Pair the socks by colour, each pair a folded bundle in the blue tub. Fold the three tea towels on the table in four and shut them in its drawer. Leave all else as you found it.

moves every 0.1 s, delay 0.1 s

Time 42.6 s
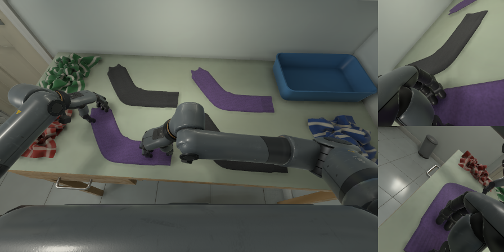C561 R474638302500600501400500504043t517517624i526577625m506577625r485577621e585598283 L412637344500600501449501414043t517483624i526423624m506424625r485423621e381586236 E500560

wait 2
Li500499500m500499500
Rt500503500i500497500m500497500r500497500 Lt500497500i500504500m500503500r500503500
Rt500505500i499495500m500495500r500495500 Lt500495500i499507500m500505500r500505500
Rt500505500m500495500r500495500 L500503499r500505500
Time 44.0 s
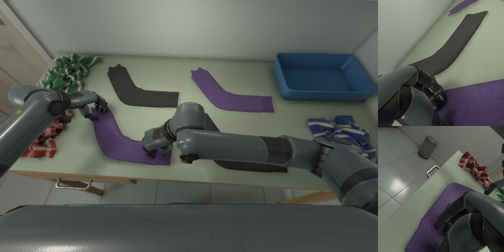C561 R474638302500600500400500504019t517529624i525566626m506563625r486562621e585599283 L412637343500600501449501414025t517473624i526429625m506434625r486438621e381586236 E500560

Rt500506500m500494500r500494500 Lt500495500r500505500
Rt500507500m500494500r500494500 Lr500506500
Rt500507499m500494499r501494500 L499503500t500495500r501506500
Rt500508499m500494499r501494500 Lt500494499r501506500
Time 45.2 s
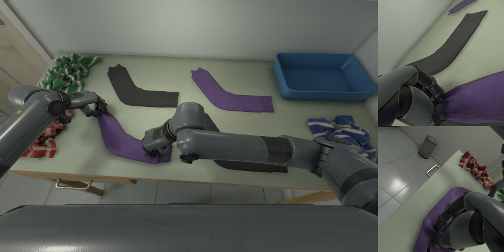C561 R474638302500600501400500504000t517548623i525560624m506551626r487550621e585598283 L412638343500600500449501414000t518451618i525436623m506438623r486437621e381586236 E500560

Rm500488494 Lr500502500
Rt504523488
L499501500
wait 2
R500498500 L500496499
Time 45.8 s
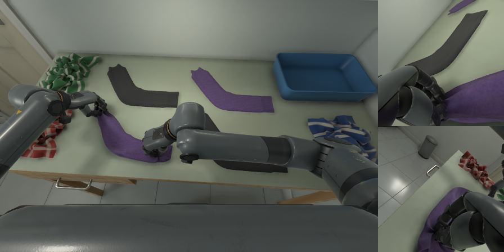C561 R474638302500600501400500504000t517550622i525560624m506551626r487549621e585598283 L412638343500600500449500414000t518451618i525436623m506438623r486439621e381586236 E500560

R500491499 L500489498501500500500
R499479498 L500479497503500499500
R499469497e497496507 L501471496504500498500
R499465498 L502468497504500497500
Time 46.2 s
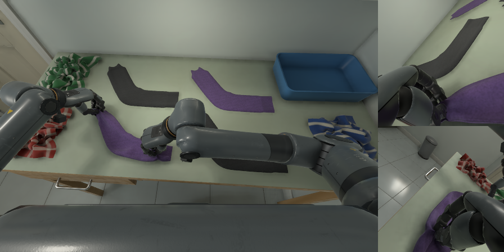C561 R474628301500600501400500504000t517551622i525560624m506548625r487549621e584597285 L412627342502600505449505414000t518451618i525436623m506439623r486439621e380584233 E500560

R500467499 L503469498504500497500
R502469500 L504470499505500497500
R505471501 L507471501506500496500
R510471503 L511472502506500496500
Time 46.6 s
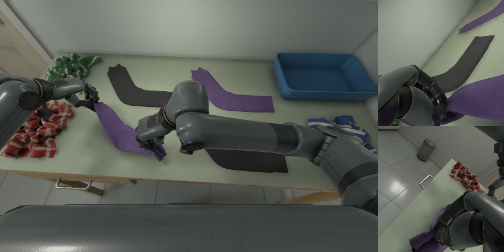C561 R476615302500600501400500505000t517551622i525560624m506548625r487549621e584593289 L415615342508599513450515415000t518451618i525436623m506439623r486439621e380582230 E500560

R515472505 L515473503507500496500
R520473507 L519474504507500496500
R524474509 L521474505507500496500
R527475510 L524475507507500496500
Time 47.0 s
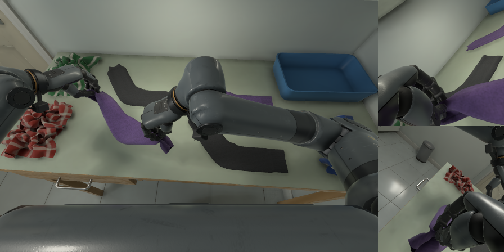C561 R484604304500600501400500505000t517551622i525560624m506548625r487549621e590588290 L422604344513597522451525417000t518451618i525436623m506439623r486439621e381584230 E500560

R527478510 L525477508506500496500
R522484508 L521483506505500497500
R514490505 L513490504503500498500
R506495503 L506496502
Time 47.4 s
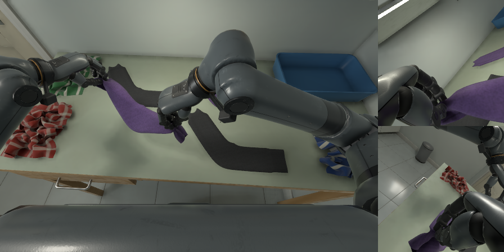C561 R493596308500600500400500505000t517551622i525560624m506548625r487549621e596583288 L431596347517594529452533419000t518451618i525436623m506439623r486439621e381586233 E500560

R501499501 L501499501501500499500
hold
hold
Lt502488494m500506498
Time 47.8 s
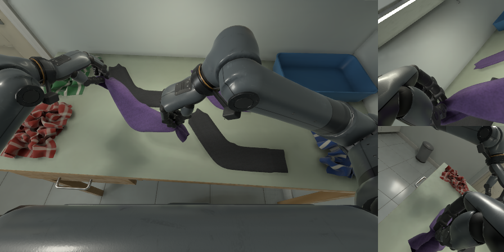C561 R493596308500600500400500505000t517551622i525560624m506548625r487549621e597583288 L431596347518594529453534419000t518451618i525436623m506439624r486439621e382586233 E500560

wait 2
Lt502487494i499511497
hold
Lr500501500
Lm500507498
Lt502486493i499512496
Lr500501500
Lm500507497
R501500500 L501500500
R505500502 L505501501
R511501504 L511501503
R523503507 L522503507501500500500
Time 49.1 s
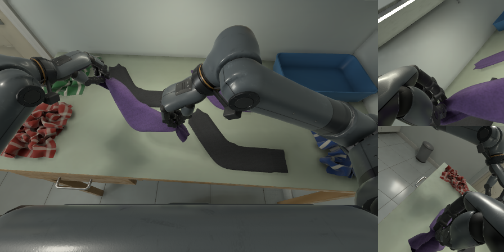C561 R496597309500600500400500505000t517551622i525560624m506548625r487549621e599583287 L434597347518594529453534419000t518450619i525436624m506439624r486440621e382586235 E500560

R533505511 L532504511502500499500
R538506513 L537505513502500499500
R538507513 L537506513502500499500
R536508514 L536508513502501499500
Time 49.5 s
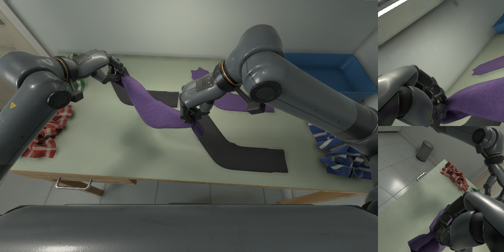C561 R509599313500600501400500505000t517551622i525560624m506548625r487549621e609581276 L446599352519593531453536420000t518450619i525436624m506439624r486441621e385592244 E500560

R535508515 L535508514502501499500
R534508515e513497480 L534508515502500499500
R534509516 L534509515502500499500
R534509516 L534509516502500499500
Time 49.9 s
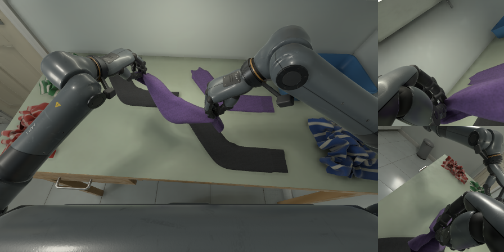C561 R524602319500600501400500505000t517551622i525560624m506548625r487549621e615579266 L462602358520592533453539421000t518450619i525436624m506439624r486441621e394599255 E500560

R534509516 L533509516502500499500
R532510517 L532510516501500500500
R531511517500500500500 L532511517499500501500
R532512518 L532511519496500502500
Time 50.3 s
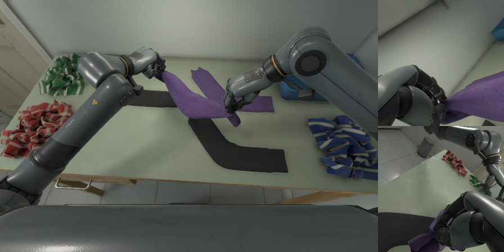C561 R539606326500600501400500505000t517551622i525560624m506548625r487549621e618577261 L476607366520592534453540421000t518450619i525436624m506439624r486441621e404604266 E500560

R531512519 L532512519495500503500
R530513519 L531513520495500503500
R530514520 L530513521494500504500
R529515520 L530514521494500504500
